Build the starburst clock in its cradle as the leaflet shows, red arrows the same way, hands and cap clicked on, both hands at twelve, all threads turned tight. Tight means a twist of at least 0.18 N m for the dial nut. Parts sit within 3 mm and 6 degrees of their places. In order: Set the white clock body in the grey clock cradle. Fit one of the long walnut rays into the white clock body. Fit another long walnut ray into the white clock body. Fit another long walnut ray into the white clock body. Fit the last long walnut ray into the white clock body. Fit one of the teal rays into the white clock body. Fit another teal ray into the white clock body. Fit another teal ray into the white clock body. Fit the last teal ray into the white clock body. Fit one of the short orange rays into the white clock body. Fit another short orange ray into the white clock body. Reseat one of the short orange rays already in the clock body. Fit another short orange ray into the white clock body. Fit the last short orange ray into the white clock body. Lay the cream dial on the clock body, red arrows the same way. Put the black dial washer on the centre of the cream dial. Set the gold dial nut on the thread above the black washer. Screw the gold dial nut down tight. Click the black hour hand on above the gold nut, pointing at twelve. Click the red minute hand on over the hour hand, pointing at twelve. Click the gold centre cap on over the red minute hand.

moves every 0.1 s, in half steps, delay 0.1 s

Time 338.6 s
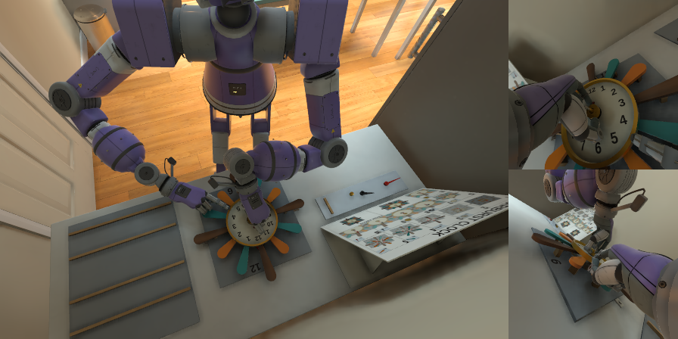C562 R473692318548585478577447465000t533578595i529610622m505540564r490537558e380631377 L507688307500600500448500585016t517475607i517431608m506457574r490460566e564656352

R508510498i499504498 Li501505500
Ri499504498 Lt501498499i501505500
Ri499505497 Lt501502500i500501500
Lt500498498i500504498m500500499r500500499
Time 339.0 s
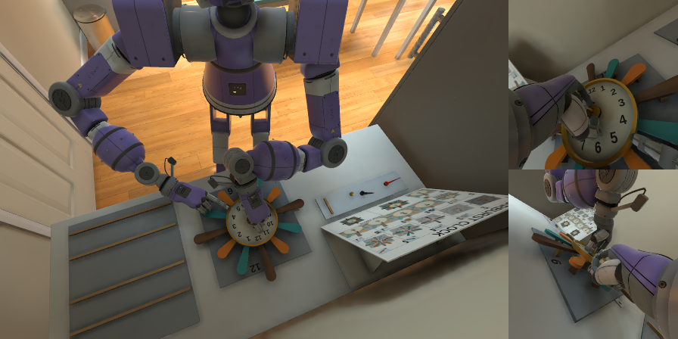C562 R473692318548585478577447465000t533578595i528610622m505540564r490537558e380631377 L507688307500600500448500585013t517473607i518435608m506457574r490460566e564656352

Ri500504498 Lt500493497i501508496m500500497r500500497
Lt501489496i502511495
Ri500503499 L502500499500504500500t501491497m500500497r500500497
L504502498500538500500t501489496i502513494m500500497r500500497
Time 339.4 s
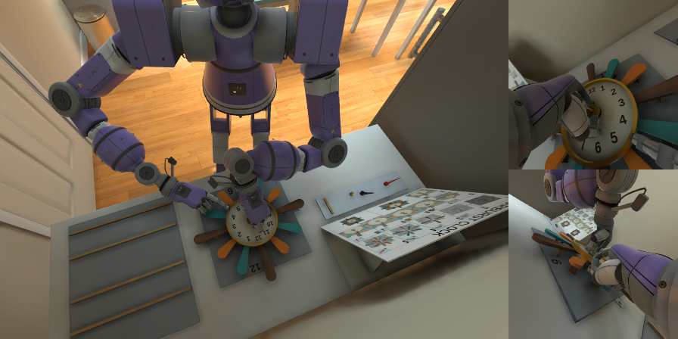C562 R473692318548585478577448464000t533578595i528610621m505540564r490537558e380631377 L507688307500600500449500586011t517472606i518435608m506457571r490460563e564655352

L503502496500578500500m500500497e582462496
L503502496500598500500m500500497r500500497
L503502496500600500500m500500497r500499497
Ri500503499 L501502497501600502500e586432498
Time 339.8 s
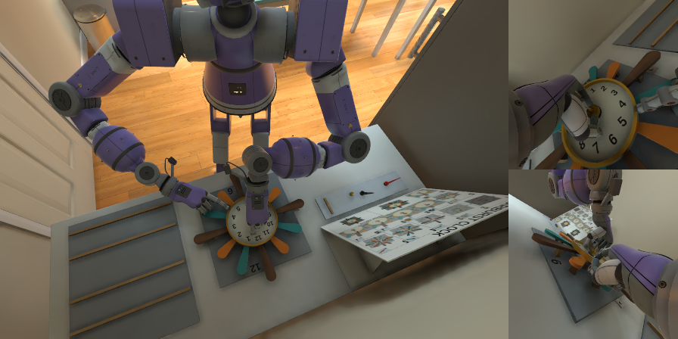C562 R473692318548585478577448464000t533578595i528610621m505540564r490537558e380631377 L507688306500600500512500599011t518472606i517435608m506457567r490460559e583646352

L501502497501600502500m500500497r500499498
L501504497501602502500
Ri500502500 L500504500501600502500
L500504500501596502500m500499498r500499499e518426458
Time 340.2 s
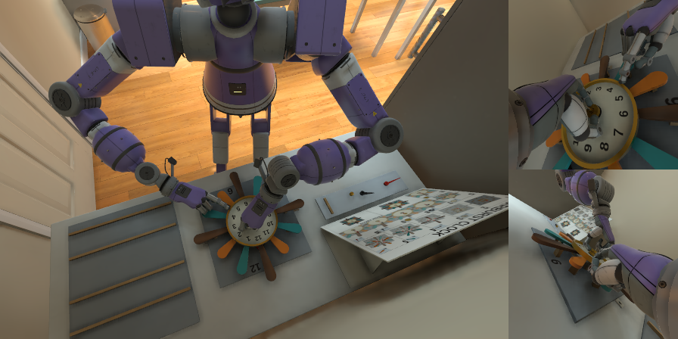C562 R473692318548585478577448464000t533578595i529610621m505540564r490537558e380631377 L506688306500600500576500565011t517472606i517435608m506457564r490459557e594631349

Ri500503500 L500504500501592502500e501414440
Ri500503499 L502504499500586500500e483428441
L501504497500578500500
L501502497500580500500
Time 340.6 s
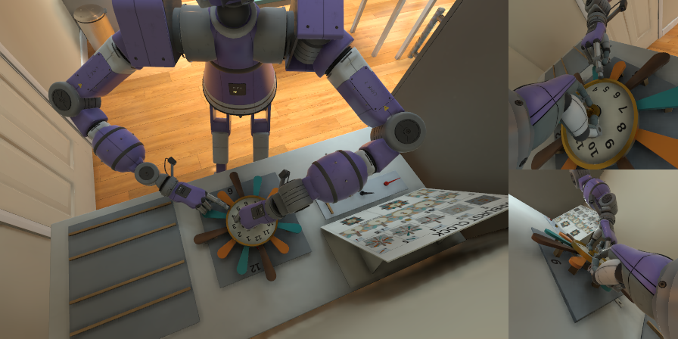C562 R473692318548585478577447464000t533578595i529610622m505540564r490537558e380631377 L506688306500600500600500505012t518472606i517435608m506456563r490458556e592617337

Ri500503499 L502502499500588500500
L500502500501596502500
L500502500501600502500
Ri500503498 L500502500500602500500e418500454
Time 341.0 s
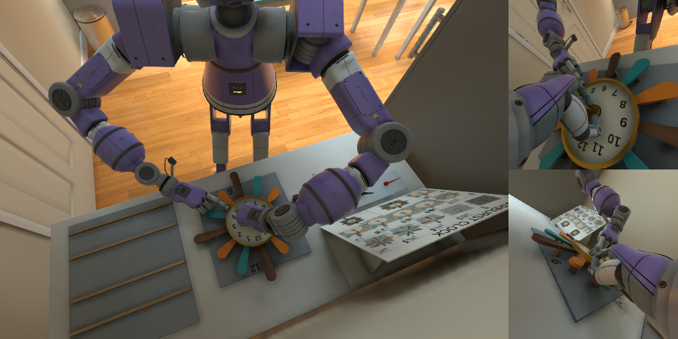C562 R473692318548585478577447464000t533578595i529609622m505540564r490537558e380631377 L506688306500600500580500440011t518472606i517435608m506456563r490458556e580619329

L501502502500602500500
Ri500504498 L501502502500602500500
Ri500503499 L503502501500600500500e417488470
Ri500502500 L503502501500600500500
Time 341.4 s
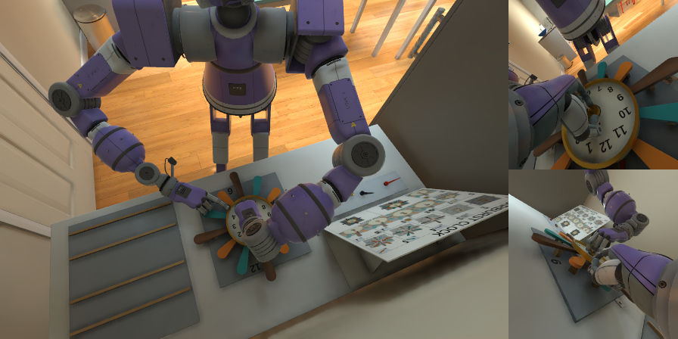C562 R473692318548585478577448464000t533578595i529610621m505540564r490537558e380631377 L505688307499600501516501401011t518472606i517435608m506456563r490458556e562618321

L503502501499600498500
L503502501499600498500e440484487
Ri500503499 L503502501500598500500
L504502500500594500500
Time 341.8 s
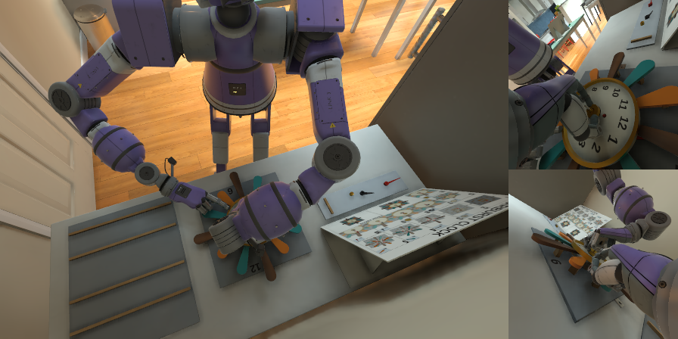C562 R473692318548585478577447464000t533578595i529610621m505540564r490537558e380631377 L505688307500600501444501417011t519472607i517435608m506456563r490458556e549615318

L504502500500560500500
hold
L502502499500492500500
Lt496489495m500499500r500499499
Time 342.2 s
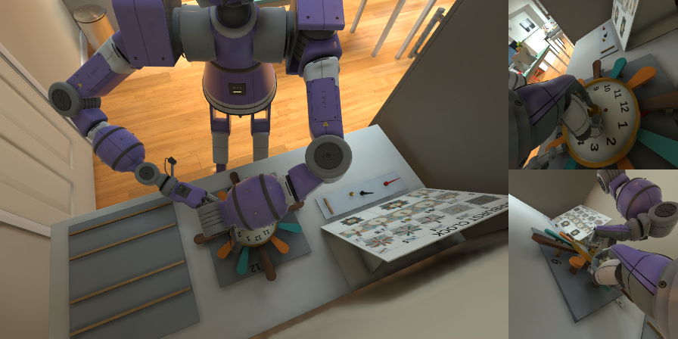C562 R473692318548585478577448464000t533578595i529610621m505540564r490537558e380631377 L505688307501600500426501432012t521472607i517435608m506456563r490458556e547614318

hold
L502502499
hold
Lt498493497i502508496
Lt499499500i500502500
Lt500501500i500499500
Lt500502500i500498500
Lt500503500i500498500
Lt500503500i500497500
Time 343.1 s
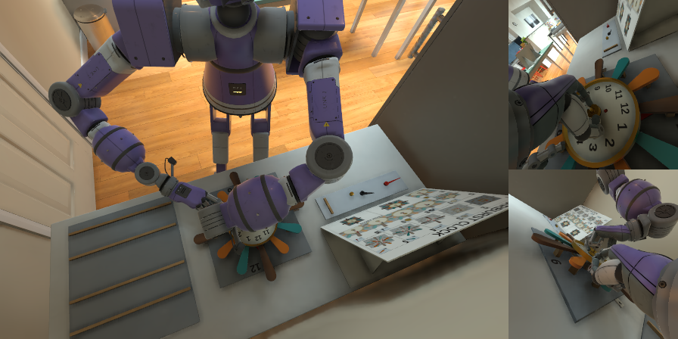C562 R473692318548585478577447464000t533578595i529610621m505540564r490537558e380631377 L505688307500600500428501431015t520474607i517434609m506455563r490457555e547614318

Lt498505500i499494500m500501503r500501503
Lt497503500i499495499m500502507r500503506
Lm500502507r500502507
Li500500499m500501507r500502506
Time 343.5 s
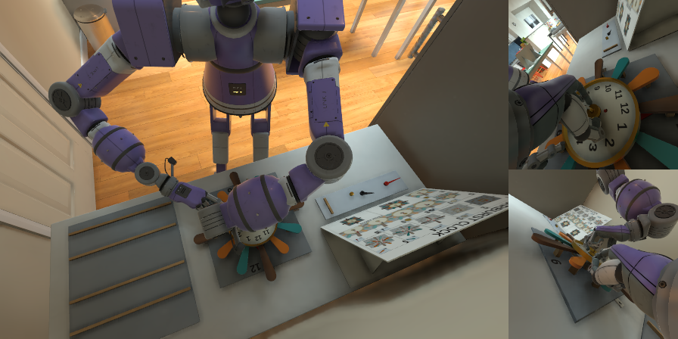C562 R473692318548585478577447464000t533578595i529610621m505540564r490537558e380631377 L505688307500600500428501431021t518478607i517428608m506456567r490459560e547614318

Lm500500505r500500505
Ri500504500 Lr500500503
L502500499501486502500r500500502
L503502496501452502500m500500501
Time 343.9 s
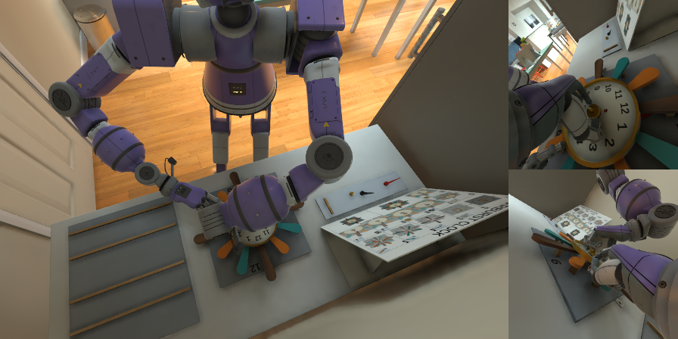C562 R473692318548585478577447464000t533578595i529609622m505540564r490537558e380631377 L505688307500600500428500430021t517478607i517428607m506457573r490460565e547614318

L503502496500426500500
Ri501505498 L503502496500414500500e536512507
L503502496500414500500
L503500496501414502500
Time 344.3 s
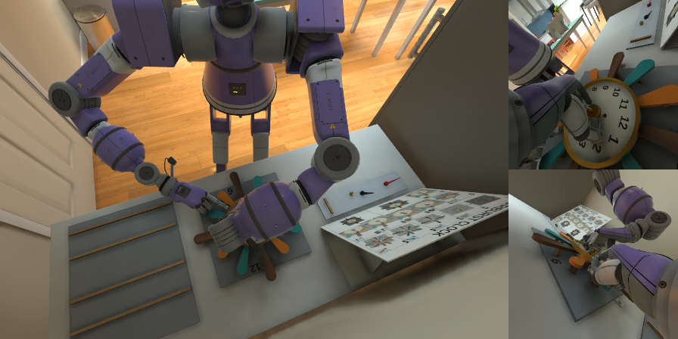C562 R473692318548585478577448464000t533578595i529609623m505540564r490537558e380631377 L505688307500600500475500403021t517478607i517428607m506457574r490460566e555617320

Ri500505497 L504502498501414502500e563510515
Ri500505497 L503500496500414500500
Ri500506497 L503500496501426502500
Ri500506496 L504500498501460502500
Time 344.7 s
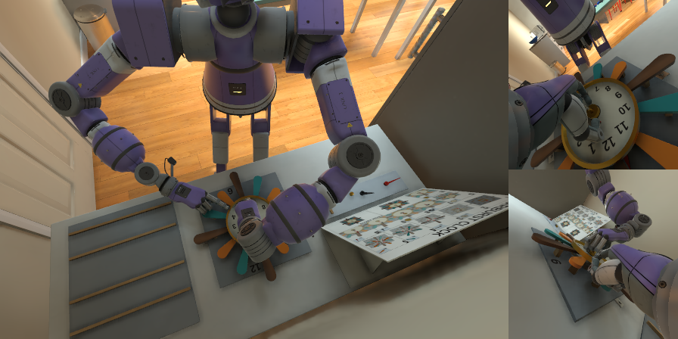C562 R473692318548585478577447464000t533578595i529610622m505540564r490537558e380631377 L505688306500600500538500408021t517478607i517428607m506457574r490460566e568619324

hold
Ri500505497
Ri500504498
Ri500504498 L502502499
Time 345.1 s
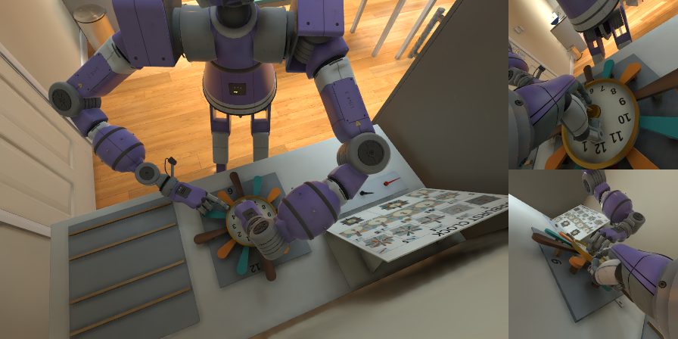C562 R473692318548585478577448464000t533578595i529610620m505540564r490537558e380631377 L505688306500600501548501412021t517478607i517428607m506457574r490460566e570620325

Ri500502499
R505510497i500503499
Ri500504499
R505510497 Lt500495499i501504500
Ri500503500 L500502500i501505500
hold
Ri500502500 Lt500498500i500505500
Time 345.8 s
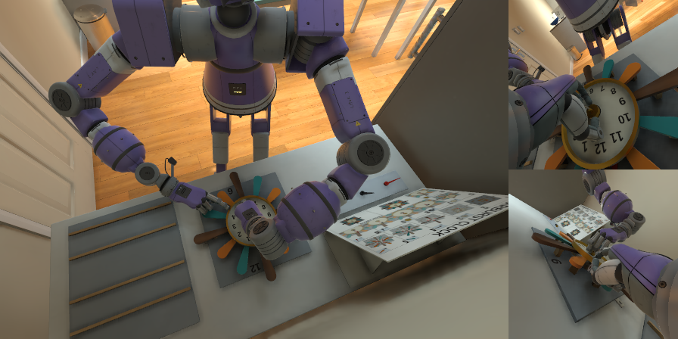C562 R473692318548585478577448464000t533578595i529610620m505540564r490537558e381631377 L505688306499600501548501412015t517475606i518432607m506457574r490460566e569620325

Lt499503500i500505500
Ri500502500 Li500502500
Lt500494498i501506497m500500499r500500499
Lt502483494i503514492m500500497r500500497
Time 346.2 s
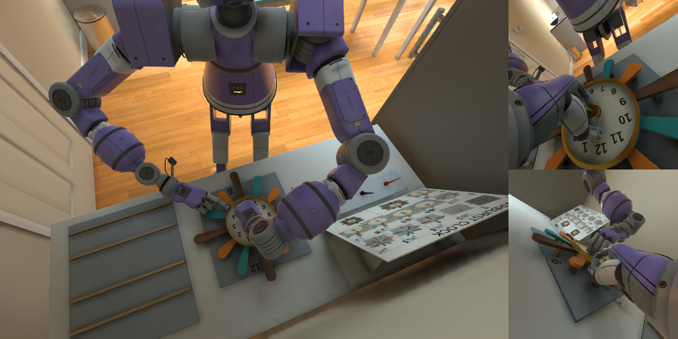C562 R473692318548585478577447464000t533578595i529610621m505540564r490537558e381631377 L505688307499600501548501412016t517477606i517435608m506457574r490460566e569620325

Ri500503500 Lt502478491i504519488
Lt502482493i503517491m500500497r500500497
L502502499500506500500t502481492i503519490m500500497r500500497
Ri500505498 L502502499500520500500t502480491i504520489m500500497
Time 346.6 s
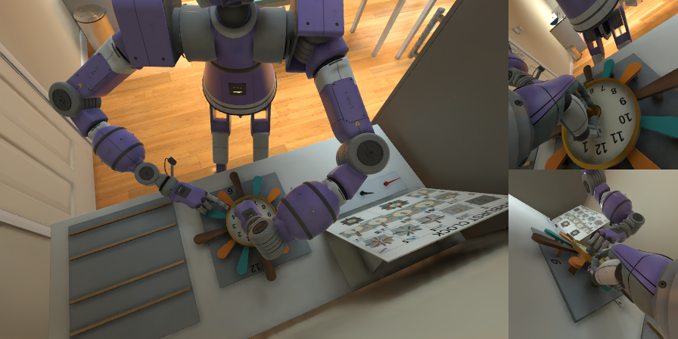C562 R473692318548585478577447465000t533578595i529609622m505540564r490537558e381631377 L505688307500600500547501412012t517473606i517436608m506457570r490460562e569620324

Ri500503499 L502502499502532499500t503477489i505522486m500500497r500500497
L504502500502538499500t502475487i504524484m500500497r500499497
Ri499503499 L504502500500540500500t501475487m500500497e468492488
R508510498 L504502500500538500500m500500497r500499498
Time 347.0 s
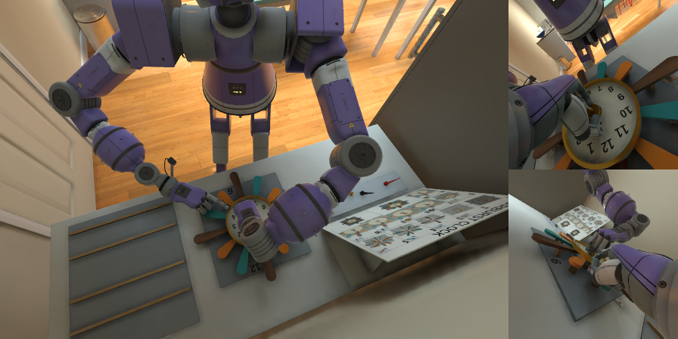C562 R473692318548585478577447465000t533578595i529610622m505540564r490537558e381631377 L505688307500600501525501403011t521472607i518436608m506457566r490459559e562619322

Ri499502499 L504502500500538500500t498476487r500499498
L504502500500540500500
L504504500500536500500t497476486m500499499r500499499
Ri500504498 L502500499500500500500
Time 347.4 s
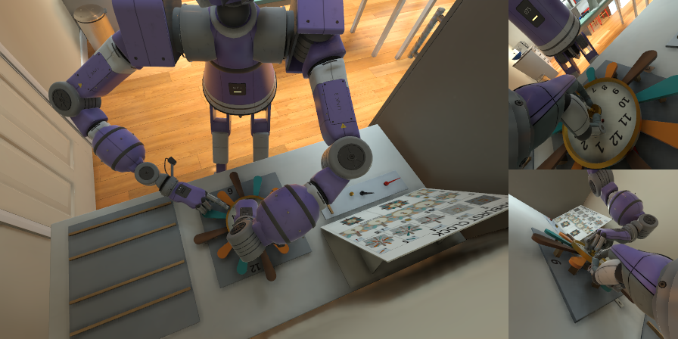C562 R473692318548585478577447465000t533578595i529609622m505540564r490537558e381631377 L505688307500600500497500400011t523472607i517436608m506457564r490458557e557618320

Ri500505497
hold
hold
Ri500504499 Lt496477486i506524483m500499499r500499499
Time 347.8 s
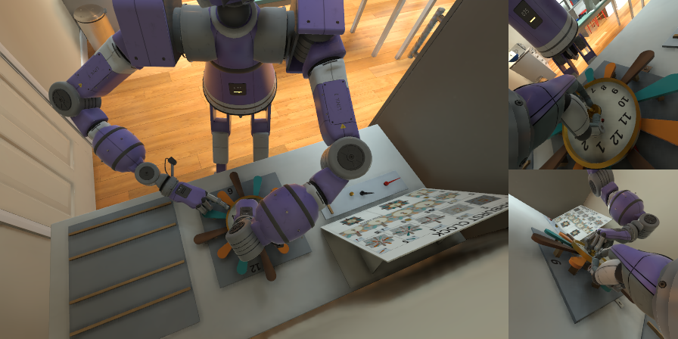C562 R473692318548585478577448464000t533578595i529610621m505540564r490537558e381631377 L505688307500600500501500400011t522472607i517436608m506456563r490458556e558619321

Lt497477487i505523484
Lt497488495i502513494
Lt500501500i500501500m500501501r500501501
Ri500505499 Li500499500
Lt500502500i500498500
Lt499502500i500497500
Ri500506497 Lt499504500i500497500
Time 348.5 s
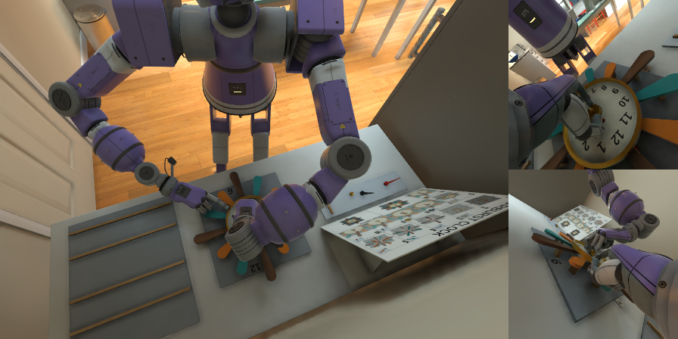C562 R473692318548585478577447465000t533578595i529610622m505540564r490537558e380631377 L505688307500600500500500400014t523474607i517434609m506456564r490458556e558618321

Ri500505498 Lt496508499i499493499m500501504r500501504
Ri500506497 Lt496505499m500500506r500501505
Lt496502499m500501507r500501505
Ri500504498 Lm500500506r500501505
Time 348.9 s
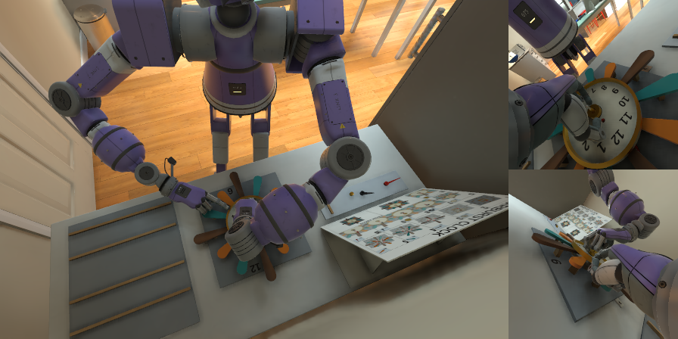C562 R473692318548585478577447465000t533578595i529610622m505540564r490537558e380631377 L505688307500600500500500400023t519480607i517428608m506457568r490459560e558618321

Ri500505498 Lm500500505r500501504
Lt499499500r500501503
Lr500500502
L504500498
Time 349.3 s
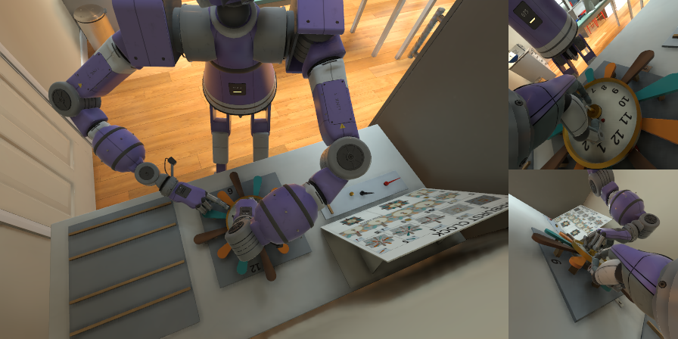C562 R473692318548585478577447464000t533578595i529610621m505540564r490537558e380631377 L505688307500600500500500400022t517479606i517427608m506457574r490460565e558618321

L504484498
L504462498
L525450504500496500500
L560452513500492500500e572470511
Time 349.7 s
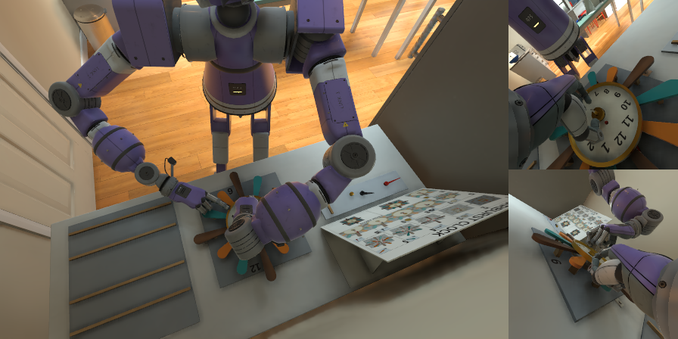C562 R473692318548585478577447464000t533578595i529610621m505540564r490537558e381631377 L507681307500600500501500400022t517479606i517427608m506457574r490460566e562615321

Ri500504498 L590472519501488502500e594476526
L609496524503486501500e606488542
L613516527503484501500e599496551
L613524527502484499500e594496558
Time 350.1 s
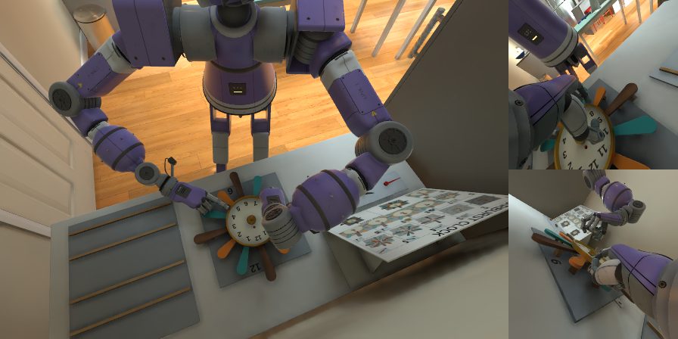C562 R473692318548585478577447464000t533578595i529610621m505540564r490537558e380631377 L528678313500600500511500401022t517479606i517427608m506457574r490460566e584612329

L613524527500484500500e585494563
L613524527500486500500e577492565
L613520527502486499500e569490567
L613518527502484499500e561488569
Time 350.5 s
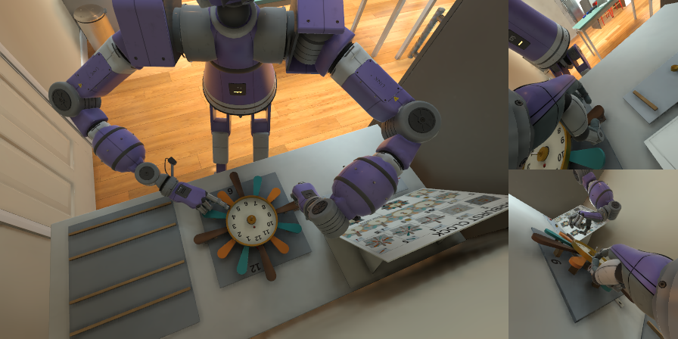C562 R473692318548585478577447464000t533578595i529610621m505540564r490537558e380631377 L553683319500600500523500403022t517479606i517427608m506457574r490460566e601610344

L615516526500484500500e557482569
L616516528500484500500e547482565
Ri499504499 L616514528502484499500
L615514526500484500500
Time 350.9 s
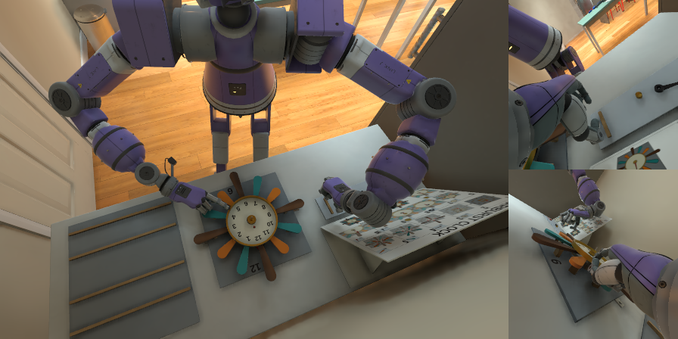C562 R473692318548585478577448464000t533578595i529610621m505540564r490537558e380631377 L578686326500600500535500406022t517479606i517427608m506457574r490460566e612606359

L613516527500486500500
L610514526500486500500
Ri500504498 L589516520502488499500
L560522513502492499500
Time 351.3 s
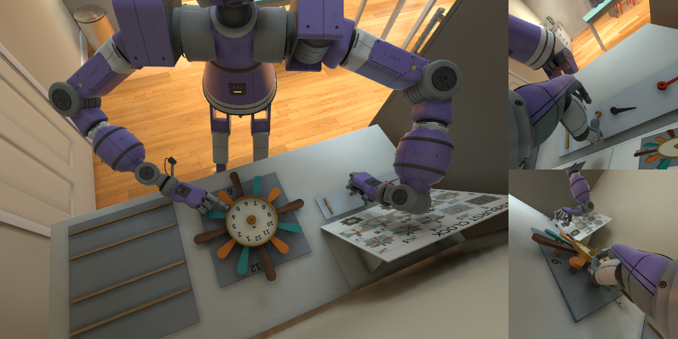C562 R473692318548585478577447465000t533578595i528610621m505540564r490537558e380631377 L600689332499600500545501410022t517479606i517427608m506457574r490460566e616604368

L531518506
Ri500504499
Ri500503499 L504502498499500498500
L501502497
